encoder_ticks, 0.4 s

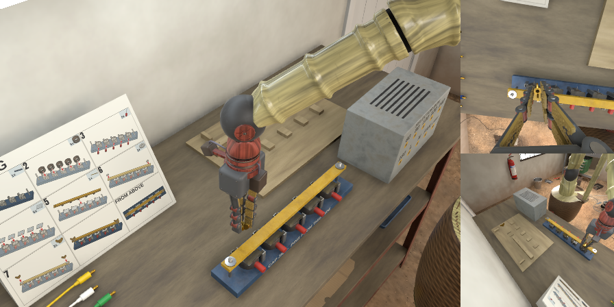R joints -55 20 26 79 0 54 -145, 398 520 970, 1 0 -100, 34 -94 0, 15. Torso joints 190. Base. Camera -99 910 1740, 60 -44 -67, -59 -81 0
1424,2280,2340,2949,2044,2665,400,15,190,0,0,2048

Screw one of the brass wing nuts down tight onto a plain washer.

1363,2320,2324,2903,2052,2685,204,9,190,0,0,2048
